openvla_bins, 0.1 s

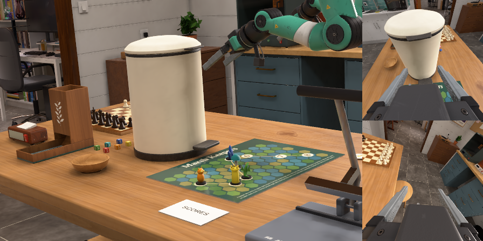R 413 -337 2329, -30 37 88, 76 -46 45, 80. L 109 -172 1832, -54 43 73, 72 -21 66, 80. Camera 562, -7 -97 -23

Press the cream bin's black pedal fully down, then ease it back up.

128 129 128 128 128 128 255 128 129 128 128 128 128 255
